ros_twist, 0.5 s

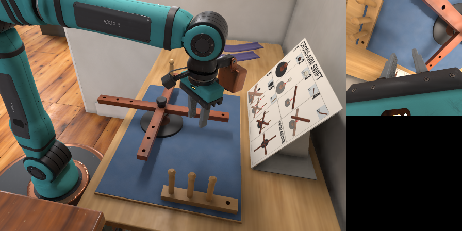R 636 -114 185, 0 1 -100, -61 79 1, 36. Camera 597 -616 609, -4 77 -64, 100 7 2

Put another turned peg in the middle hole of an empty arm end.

twist: {linear: {x: 0.063, y: -0.221, z: -0.035}, angular: {x: 0.00, y: 0.00, z: 0.00}}
gripper: {position: 0.036}
